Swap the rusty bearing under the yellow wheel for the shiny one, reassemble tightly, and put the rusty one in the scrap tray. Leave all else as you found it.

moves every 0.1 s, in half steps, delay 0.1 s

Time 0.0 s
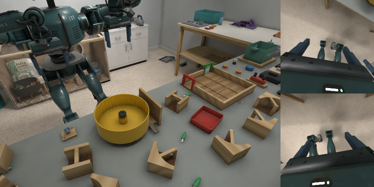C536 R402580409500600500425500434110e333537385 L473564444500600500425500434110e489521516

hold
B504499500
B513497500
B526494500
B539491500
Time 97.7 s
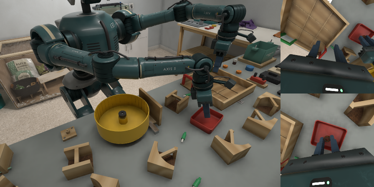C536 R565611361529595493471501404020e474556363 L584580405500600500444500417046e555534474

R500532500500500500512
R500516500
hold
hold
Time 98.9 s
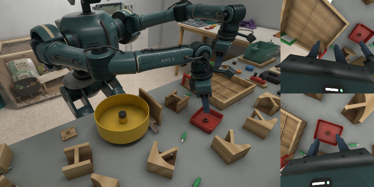C536 R560594363529595493472501404060e470547357 L584580405500600500444500417046e555534474

R430438516
R420462521501500501500
R423484521
R441496516
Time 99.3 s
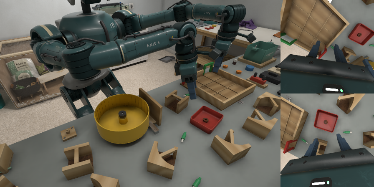C536 R545584366530595492472501404060e459542346 L583580405500600500444500417046e555534474

R465500508
hold
hold
R501502501
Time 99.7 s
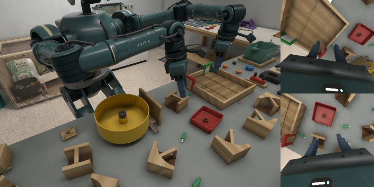C536 R540583367529595493471501404060e456542343 L584580405500600500444500417046e555534474

hold
hold
hold
hold
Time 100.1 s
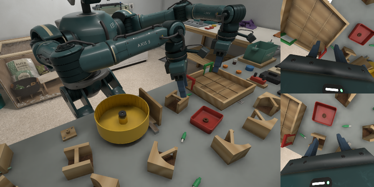C536 R540584367529595493472501404060e456542343 L584580405500600500444500417046e555534474

hold
hold
hold
hold
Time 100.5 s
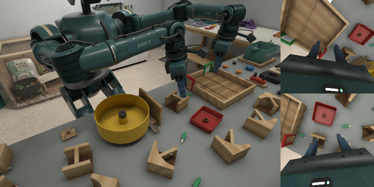C536 R540584367529595493472501404060e456542343 L584580405500600500444500417046e555534474

done
